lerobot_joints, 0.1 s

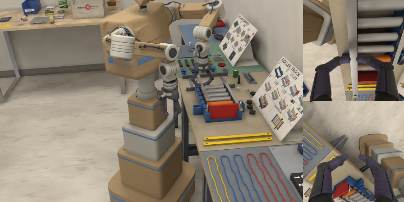R joints 118 48 -124 119 -70 9 -12, 342 -328 185, 0 0 -100, -98 18 0, 27, tips 0 -22 146, 0 21 147. L joints 101 3 -110 104 -69 5 45, 324 79 137, 0 0 -100, 83 56 0, 12, tips 0 15 129, 0 -14 130. Torso joints 576. Base. Camera 949 -1432 995, -47 73 -50, 86 51 -5
{"right_j1.pos": 117.8, "right_j2.pos": 47.7, "right_j3.pos": -123.8, "right_j4.pos": 118.9, "right_j5.pos": -70.0, "right_j6.pos": 9.5, "right_j7.pos": -11.9, "right_grip.pos": 22, "right_thumb_x.pos": 0.0, "right_thumb_y.pos": -22.3, "right_thumb_z.pos": 145.8, "right_index_x.pos": 0.0, "right_index_y.pos": 21.5, "right_index_z.pos": 146.7, "left_j1.pos": 100.9, "left_j2.pos": 2.9, "left_j3.pos": -110.1, "left_j4.pos": 104.0, "left_j5.pos": -68.7, "left_j6.pos": 5.3, "left_j7.pos": 44.6, "left_grip.pos": 10, "left_thumb_x.pos": 0.0, "left_thumb_y.pos": 14.6, "left_thumb_z.pos": 129.5, "left_index_x.pos": 0.0, "left_index_y.pos": -14.3, "left_index_z.pos": 130.3, "t1.pos": 576.0, "forward.pos": 0.0, "left.pos": 0.0, "turn_left.pos": 0.0}

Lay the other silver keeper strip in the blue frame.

{"right_j1.pos": 117.8, "right_j2.pos": 47.7, "right_j3.pos": -123.8, "right_j4.pos": 118.9, "right_j5.pos": -70.0, "right_j6.pos": 9.5, "right_j7.pos": -11.9, "right_grip.pos": 22, "right_thumb_x.pos": 0.0, "right_thumb_y.pos": -22.5, "right_thumb_z.pos": 146.2, "right_index_x.pos": 0.0, "right_index_y.pos": 21.5, "right_index_z.pos": 146.7, "left_j1.pos": 99.4, "left_j2.pos": 1.9, "left_j3.pos": -111.2, "left_j4.pos": 103.2, "left_j5.pos": -68.4, "left_j6.pos": 3.5, "left_j7.pos": 44.8, "left_grip.pos": 0, "left_thumb_x.pos": 0.0, "left_thumb_y.pos": 0.6, "left_thumb_z.pos": 121.2, "left_index_x.pos": 0.0, "left_index_y.pos": 9.7, "left_index_z.pos": 111.3, "t1.pos": 576.0, "forward.pos": -0.2, "left.pos": 0.1, "turn_left.pos": 0.0}
